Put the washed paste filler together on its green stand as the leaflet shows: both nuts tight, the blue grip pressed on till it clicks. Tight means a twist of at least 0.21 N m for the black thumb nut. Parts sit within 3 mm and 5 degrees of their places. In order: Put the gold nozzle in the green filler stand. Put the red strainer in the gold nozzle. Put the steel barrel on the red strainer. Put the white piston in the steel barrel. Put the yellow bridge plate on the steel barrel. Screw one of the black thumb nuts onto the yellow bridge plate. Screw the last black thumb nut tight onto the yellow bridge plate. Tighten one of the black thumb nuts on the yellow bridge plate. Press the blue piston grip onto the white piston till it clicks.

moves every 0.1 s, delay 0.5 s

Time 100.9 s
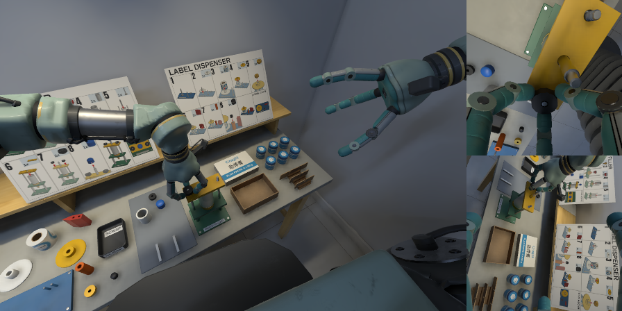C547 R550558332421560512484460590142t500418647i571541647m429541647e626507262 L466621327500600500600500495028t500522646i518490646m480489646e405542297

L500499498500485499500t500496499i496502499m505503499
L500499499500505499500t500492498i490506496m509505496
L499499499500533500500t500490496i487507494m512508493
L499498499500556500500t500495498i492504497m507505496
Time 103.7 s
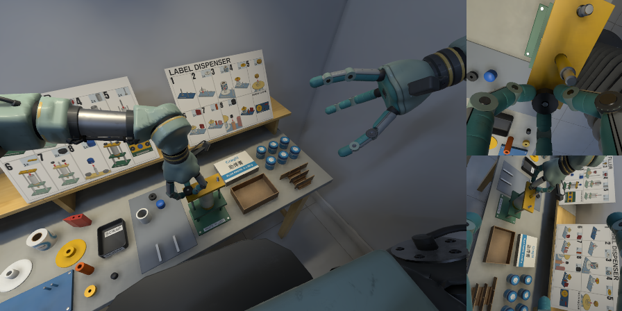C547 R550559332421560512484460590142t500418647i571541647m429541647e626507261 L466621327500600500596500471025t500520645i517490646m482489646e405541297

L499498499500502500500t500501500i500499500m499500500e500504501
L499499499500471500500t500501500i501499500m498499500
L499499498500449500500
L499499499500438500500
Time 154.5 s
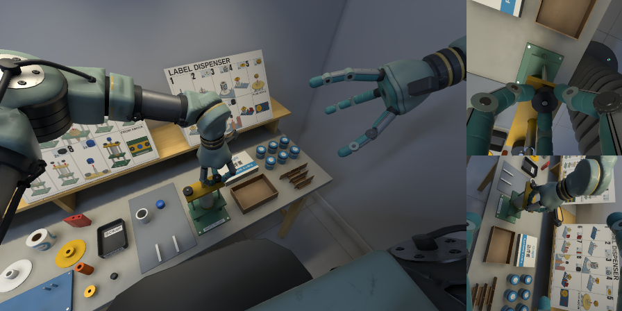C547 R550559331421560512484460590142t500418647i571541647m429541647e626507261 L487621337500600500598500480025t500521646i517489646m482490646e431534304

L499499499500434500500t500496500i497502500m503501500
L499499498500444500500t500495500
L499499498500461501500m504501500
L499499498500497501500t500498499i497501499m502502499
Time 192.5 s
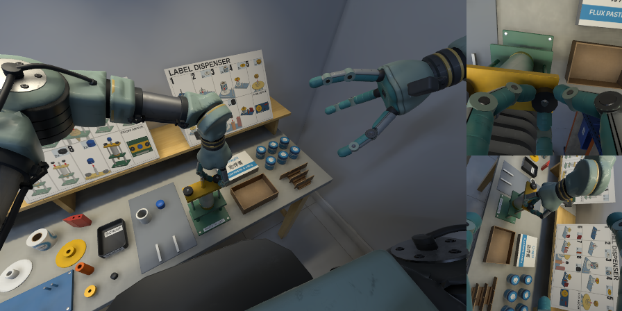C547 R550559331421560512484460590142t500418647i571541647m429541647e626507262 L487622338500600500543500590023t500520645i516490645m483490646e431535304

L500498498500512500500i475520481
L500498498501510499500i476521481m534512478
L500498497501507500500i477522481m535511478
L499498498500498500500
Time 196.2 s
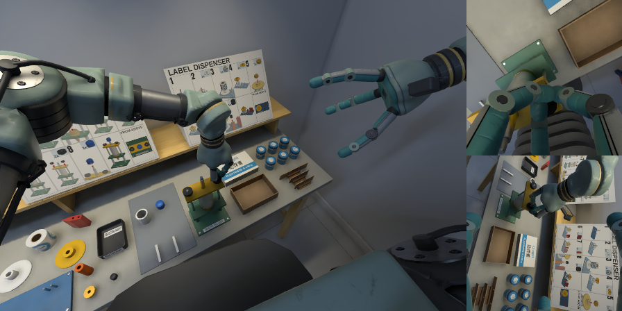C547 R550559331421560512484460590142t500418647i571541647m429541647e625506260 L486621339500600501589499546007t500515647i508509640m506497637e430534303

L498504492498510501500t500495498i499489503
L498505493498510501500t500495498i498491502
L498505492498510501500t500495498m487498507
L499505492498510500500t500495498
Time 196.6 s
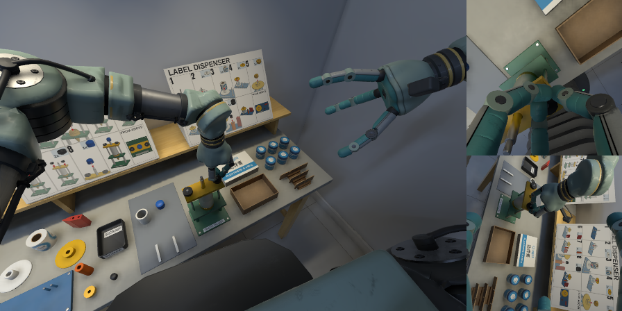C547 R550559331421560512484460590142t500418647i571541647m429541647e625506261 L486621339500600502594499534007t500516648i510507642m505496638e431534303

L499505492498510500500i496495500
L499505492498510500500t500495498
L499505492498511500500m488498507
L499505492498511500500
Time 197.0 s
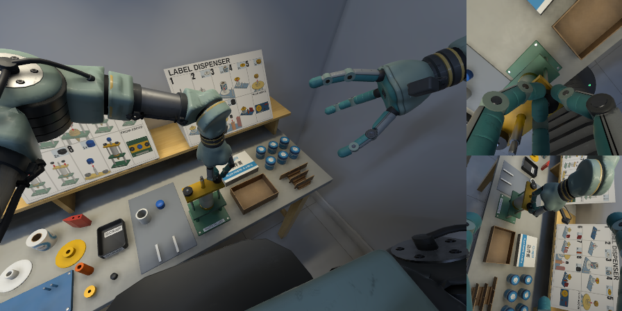C547 R550559331421560512484460590142t500418647i571541647m429541647e625506261 L486620339500600502597500523008t500518648i514500646m503496639e431533303

L499505492498510501500
L499505491499510501500
L498505491499510501500
L498505491498511500500
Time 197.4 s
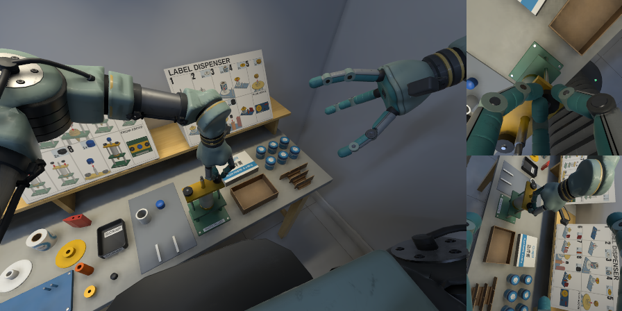C547 R550559331421560512484460590142t500418647i571541647m429541647e625507261 L486620339500600502599500512009t500518649i514497647m502496639e431533303

L498505492498511500500
L498505492498509500500
L498505491498506501500
hold
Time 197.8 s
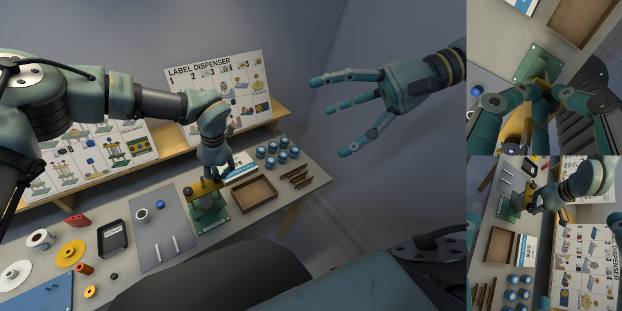C547 R550559331421560512484460590142t500418647i571541647m429541647e625507261 L487620339500600502600500500009t500518649i513496647m502495639e431533303

hold
hold
hold
L497501493t500496498i498499499m493499504
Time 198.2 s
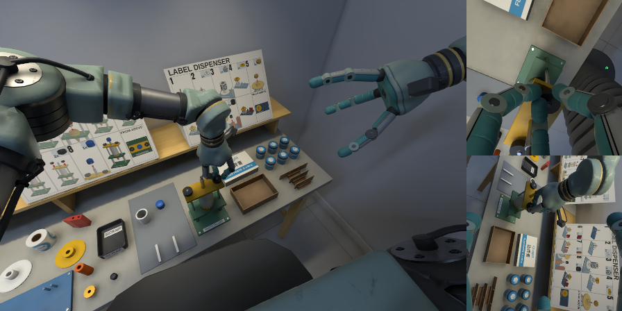C547 R550559331421560512484460590142t500418647i571541647m429541647e625506261 L486620339501600502599500488010t500519649i513495647m502495639e430533303

L498496493t500499500i499500500m499500501
L498492493t500501500i501500500m499499500
L498488494t500502500i501499500m498498500
L498489496t500503499i501498499m497498500
L499493497500497500500t500505499i504496499m492497502
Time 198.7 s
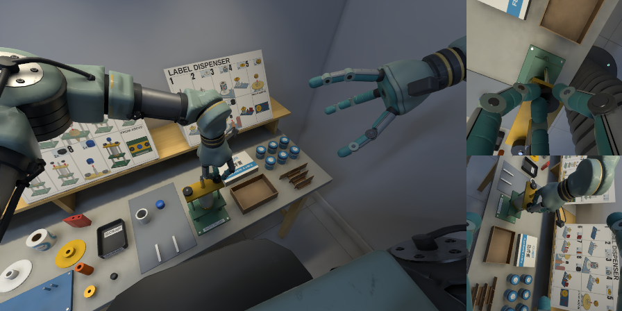C547 R550559331421560512484460590142t500418647i571541647m429541647e625506261 L487620339500600502599500485011t500519649i514495648m502495639e431533303

L500498499500482500500t500508498i509493499m482493505
L500499499500465500500t500506498i508493499m481494505
L500499499500452500500t500503499i505495500m484495505
L499499499500447499500m490497503
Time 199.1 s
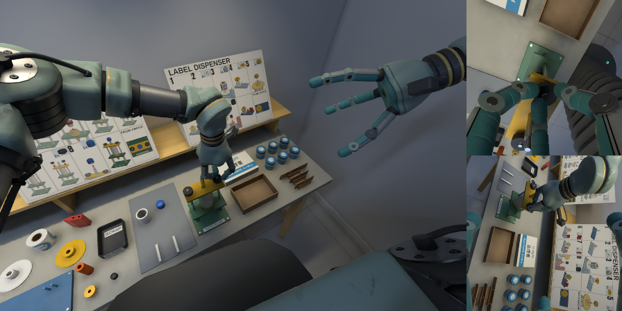C547 R550559331421560512484460590142t500418647i571541647m429541647e625507261 L486618337500600500599501485014t500522649i516494648m501494640e431532303

L499499498500446499500t500499500i500499500m494499502
L499499498500446500500
L499498498500446500500m498500500
L500498499501449500500
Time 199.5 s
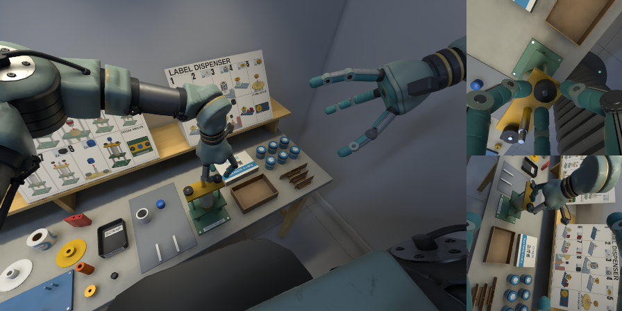C547 R550559332421560512484460590142t500418647i571541647m429541647e626507262 L486617338499600500599501510034t500529647i524488647m484488644e431531303

L500499499501464500500
L500499498500481500500
hold
hold
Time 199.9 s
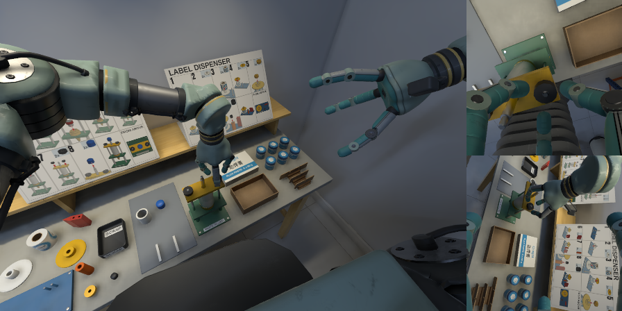C547 R550559331421560512484460590142t500418647i571541647m429541647e626507262 L486617338500600500574500568039t500529647i524486647m477486647e430532303

hold
hold
hold
hold
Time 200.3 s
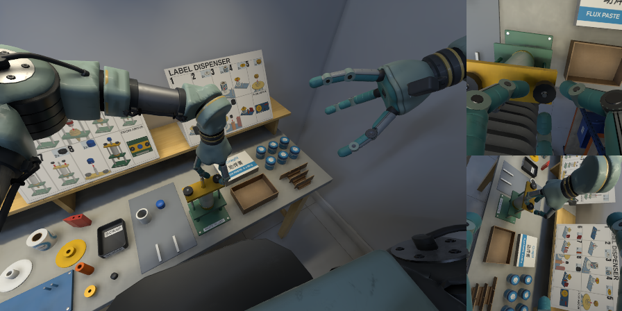C547 R550559332421560512484460590142t500418647i571541647m429541647e626507262 L487617338500600500541500591040t500528647i524486647m476486646e430532303

hold
L499499499
L499501499
L499503498
L499505498
L499505498
L500505499
L500505499
L500506498
L499505498
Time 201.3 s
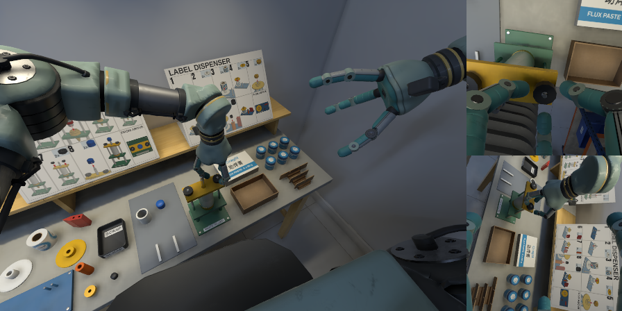C547 R550559332421560512484460590142t500418647i571541647m429541647e626507262 L486618338500600500541500591040t500528647i524486647m476486646e430532303

L499503498
hold
hold
hold
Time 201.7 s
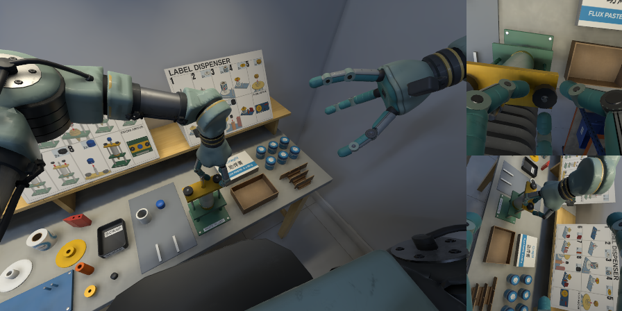C547 R550559332421560512484460590142t500418647i571541647m429541647e626507262 L487620338500600500541500591040t500528647i524486647m476486646e431534304

L499499498501501500500t500498500i498501500m501501500
L499499498501502500500t500492497i491505497m508505497
Lt500496500i497502500m503501500
L499499499500501500500t500495500i496502500m508504500
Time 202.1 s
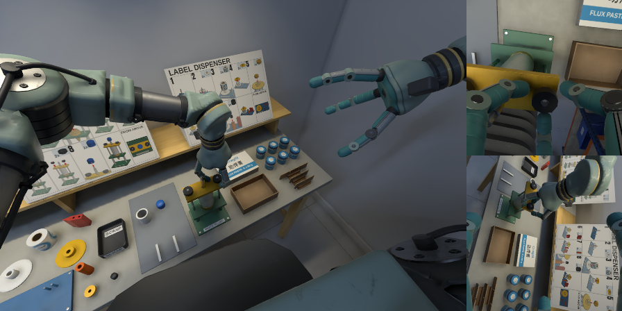C547 R550559331421560512484460590142t500418647i571541647m429541647e626507262 L486622338500600500541500591040t500528647i524486647m476486646e431535304

Li498501501m501501501
L500499499500501500500t500496501i497502501m503502501
L499499499500505500500t500501500i496502500m498499500
L499499499500510500500t500496498i495503498m506504498
L499499498500513500500t500486493i484509490m518511490
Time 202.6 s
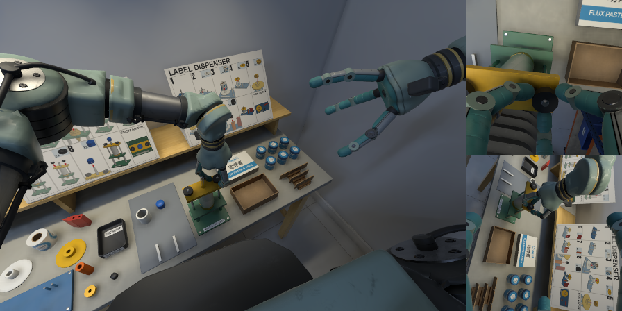C547 R550559331421560512484460590142t500418647i571541647m429541647e626507262 L486622338500600501543500590029t500523646i519489646m480489645e430535304

L500499498500515500500t500480491i478513486m525514485
L500499498500515500500
L500498498500515500500t500481490i479514486m526512484
L500498498500515500500t500479489i477517484m529513482
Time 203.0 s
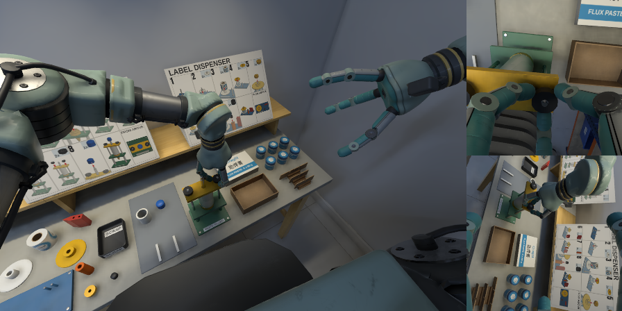C547 R550559332421560512484460590142t500418647i571541647m429541647e626507262 L486622338500600500546500589027t500522647i517490647m480489647e431535304

L500498498500515500500t500477487i475519481m533514479
L500498498500513500500t500476486i475521479m535514477
L500498497500510500500m535512477
L500498498500497500500i477523480m536511477
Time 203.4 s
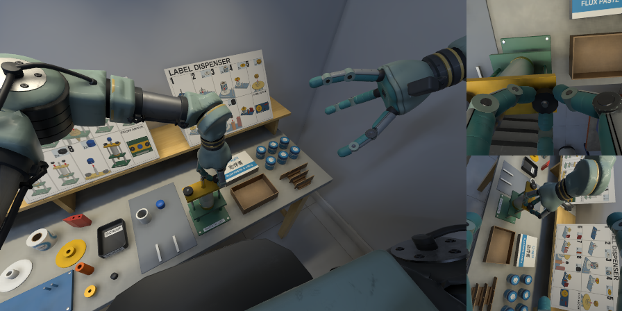C547 R550559331421560512484460590142t500418647i571541647m429541647e626507261 L486622338500600500560500580023t500520646i514489645m481492646e431535304

hold
Li478524480m537509477
hold
hold
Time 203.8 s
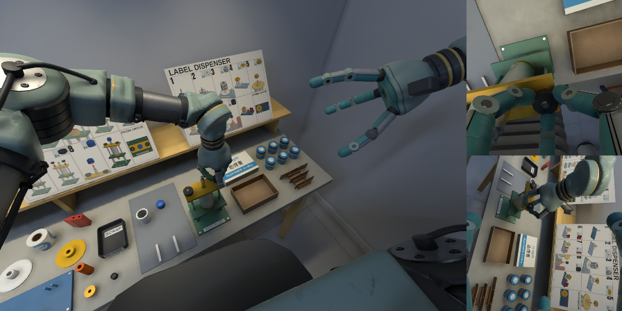C547 R550559331421560512484460590142t500418647i571541647m429541647e626507261 L486622338500600500572500569023t500519646i512488645m479494646e431535304

L500498497t500485493i485516489m524507488
L500497497t500497499i497503499m504501499
Lt500501500i501500500m499500500
Lt500502500i502499500m498499500
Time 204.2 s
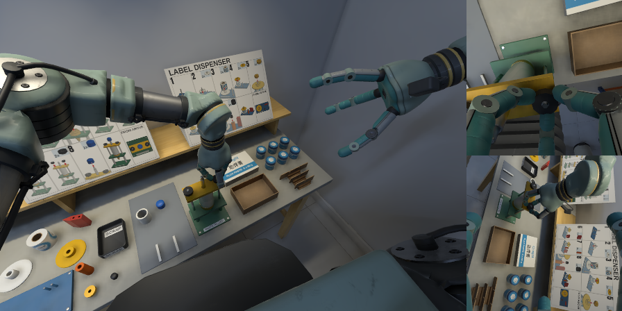C547 R550559331421560512484460590142t500418647i571541647m429541647e626507261 L486622338500600500569500573023t500519645i513488645m480492646e431535304

L500498497t500503499i503499499m498498499
Lt500505500i506498500m496496500
Lt500506500i508499500m497496500
Lt500504501m498496501
hold
Li502501500m500498500
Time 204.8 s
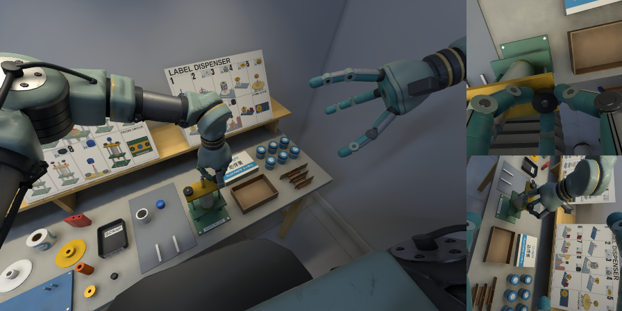C547 R550559331421560512484460590142t500418647i571541647m429541647e626507261 L487622338500600500569500572027t500522646i515486646m478492647e431535304

Li501501501
hold
hold
L499499498501481500500
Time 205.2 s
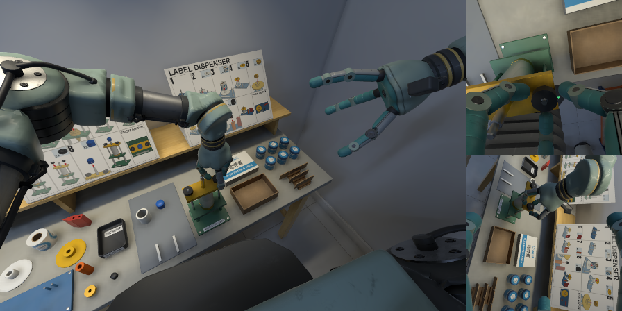C547 R550559331421560512484460590142t500418647i571541647m429541647e626507262 L487622338500600500569500572038t500527646i522485646m475488646e431535304

L499499498501465500500
L499499498500467499500
L499499499500481499500
hold
hold
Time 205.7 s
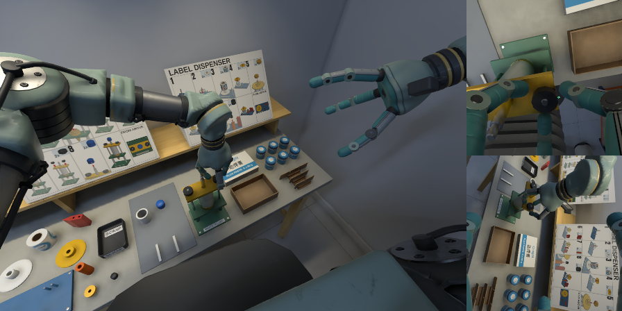C547 R550559331421560512484460590142t500418647i571541647m429541647e626507262 L487622338500600500569500572040t500528647i524486647m475486646e431535304

L500498498
hold
Lt500496500i496502500m503502500
L499499498500501500500t500496499i495503498m505502499
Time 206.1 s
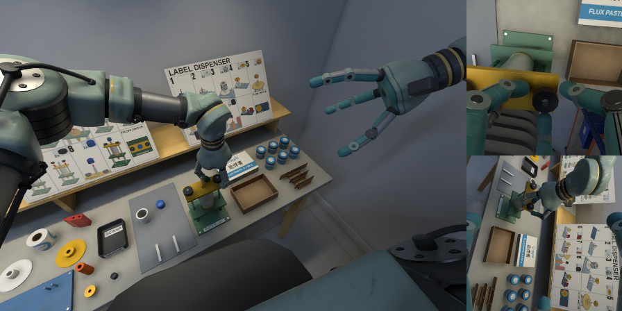C547 R550559332421560512484460590142t500418647i571541647m429541647e626507262 L486622337500600500542500591040t500528647i524486647m475486646e430535304

L499499499500502500500t500489496i486508494m513507495
Lt500495500i496502500m505502500
hold
Lt500497499i495503498m506503498
Lt500487493i482511489m519511489
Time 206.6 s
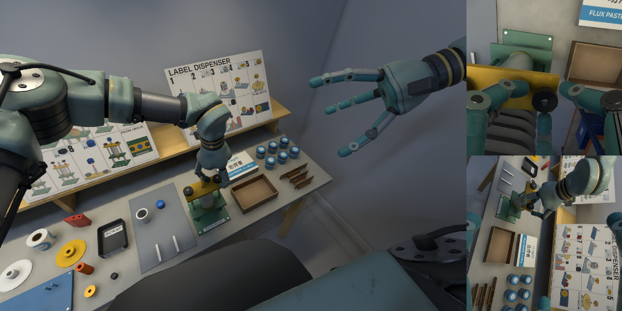C547 R550559331421560512484460590142t500418647i571541647m429541647e626507262 L487622337500600500541500591039t500527647i524486647m476486646e430535304

Lt500484491i479512486m521513486
L500499498500501500500t500485492i481511488m520512488
L500498498500505500500i480511488
L499498498500510500500m520512488
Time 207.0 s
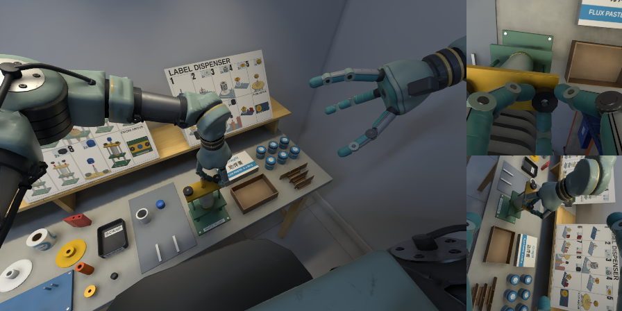C547 R550559332421560512484460590142t500418647i571541647m429541647e626507262 L487622338500600500543500590027t500521646i518489646m481489646e430535304

L499498498500514500500t500485492i479511487
L500498498500515500500t500484492i479512487m522512487
L500498498500515500500t500482490i478514484m525513484
L500498498500515500500t500479489i476517482m529513481
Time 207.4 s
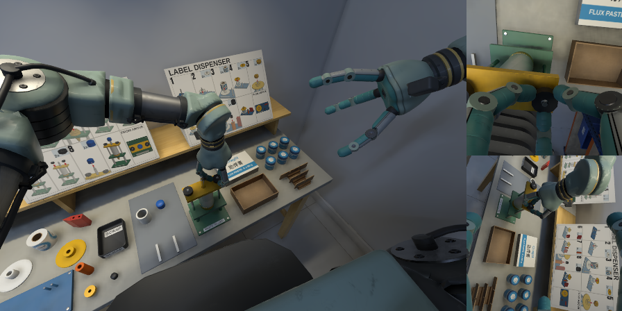C547 R550559332421560512484460590142t500418647i571541647m429541647e626507262 L487622338500600500543500590023t500520645i517491645m483490645e430535304

L500498498501516500500
L500498498501515500500i477519482m530511481
L500498498500513500500
L500498497500509500500i479521482m532509480
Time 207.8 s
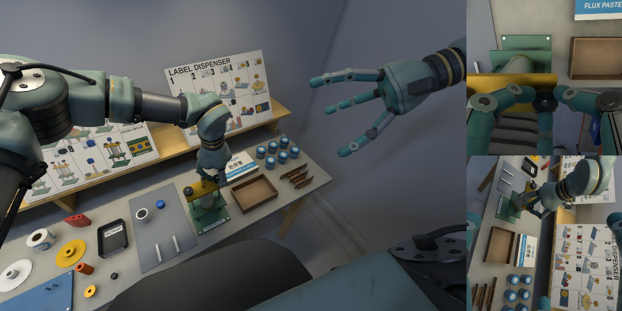C547 R550559331421560512484460590142t500418647i571541647m429541647e626507261 L487622337500600500555500584023t500520645i515489644m482492645e430535304

L500499498500498500500
Li480523482m533507480
hold
hold
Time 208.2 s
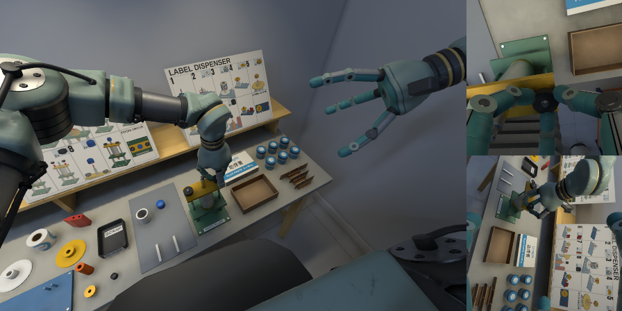C547 R550559331421560512484460590142t500418647i571541647m429541647e626507261 L487622337500600500568500573023t500520645i513488644m481494645e431535304

Li480523482m533507480
Li481523483m533506481
L500498498t499480490i482523484m532505482
Lt500486494i486516490m523505489
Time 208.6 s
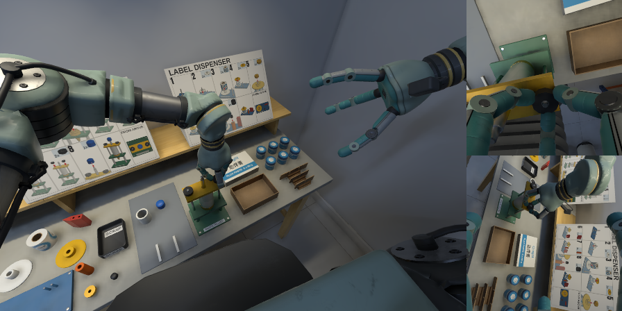C547 R550559331421560512484460590142t500418647i571541647m429541647e626507261 L487622338500600500570500571023t500520645i513488644m480494645e431535304

L500497498t500496499i496505498m507501498
Lt500501500i500499500m499500500
L500498498t500502500i501499500m498499500
Lt500503499i502499499m498498499
hold
Lm499499500
hold
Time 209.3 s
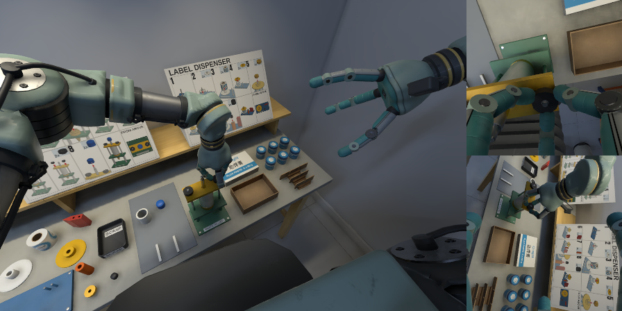C547 R550559331421560512484460590142t500418647i571541647m429541647e626507261 L487622338500600500569500572024t500520645i514488645m481493645e431535304

Lt500499500
Li500501500
hold
hold
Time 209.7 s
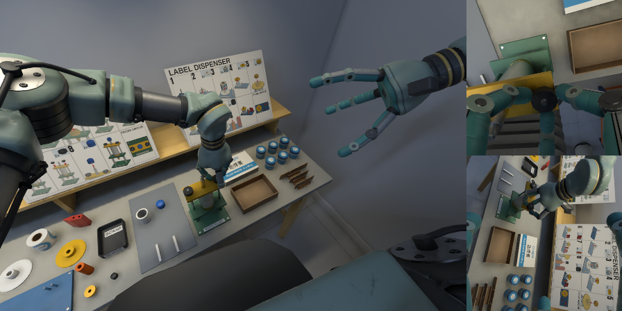C547 R550559331421560512484460590142t500418647i571541647m429541647e626507262 L487622338500600500570500572030t500524645i516485644m478492644e431535304

L499499498500481500500
L499499498500465500500
L499499498500466500500
L499498499500480500500t500501500i502499500m499499500
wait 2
L500499498t500502501i503500501m499498501
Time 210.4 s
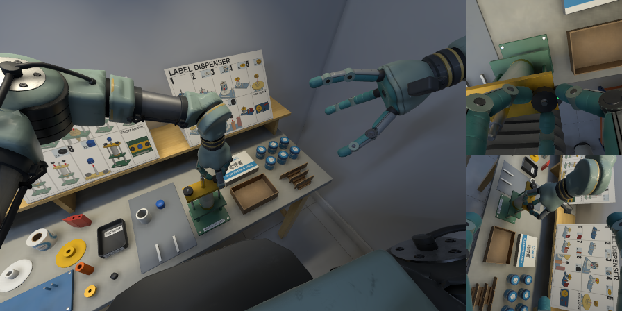C547 R550559331421560512484460590142t500418647i571541647m429541647e626507262 L487622338500600500567500575030t500523645i517486644m478491645e431535304

L500497498t500503502i504501502m499497501
L500486498500503500500t500503502i505501502m499496501
L499473498500506500500
L499459498501512500500
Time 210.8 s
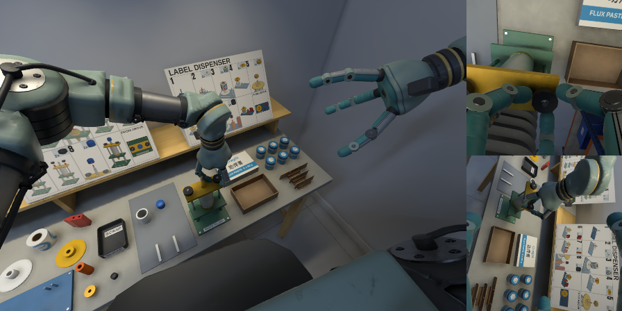C547 R550559331421560512484460590142t500418647i571541647m429541647e626507262 L486622338500600500541500591031t500524645i518486644m477491645e430535304

L498452497501517500500t500501500
L497447495500520500500
L495446493500522500500
L493447491500522500500
